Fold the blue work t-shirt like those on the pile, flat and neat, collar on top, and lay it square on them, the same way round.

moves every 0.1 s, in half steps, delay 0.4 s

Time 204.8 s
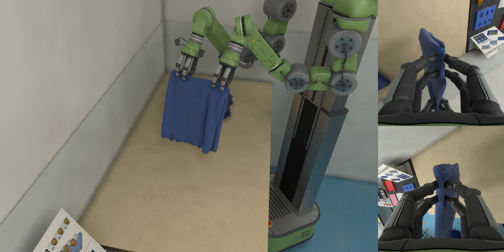C537 R492669566464587468543547577004t517491646i518511645m482510646r482490646e563667607 L529669543464587467458453422003t519509646i518490644m482491646r482512646e611662546

L504498494500502500500 B473477428
B475479434
B478480440
B481482447
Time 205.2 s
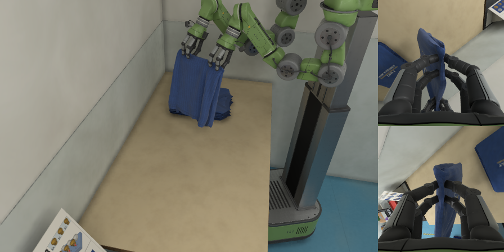C537 R499668618457587477560547565003t517491646i518511645m482510646r482490646e578667641 L530668587457587476441453435003t519509646i518490644m482491646r482512646e609662570

B484485456
B487489465
B491492475
B495495485
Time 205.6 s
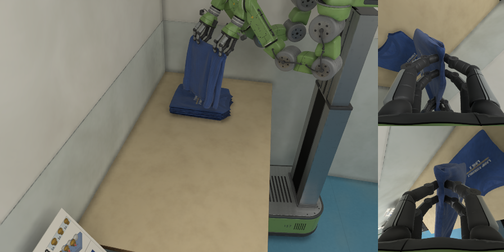C537 R515668661453587487572547551003t517491646i518511645m482510646r482490646e600667670 L538668624453587486428453449003t519509646i518490644m482491646r482512646e613662593

hold
hold
hold
R502498499
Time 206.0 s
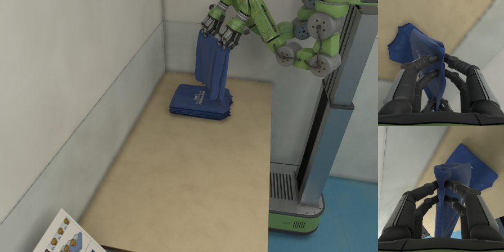C537 R523668676452587490576547545003t517491646i518511645m482510646r482490646e608667677 L544668637452587490424453455003t519509646i518490644m482491646r482512646e615662600

hold
hold
hold
hold
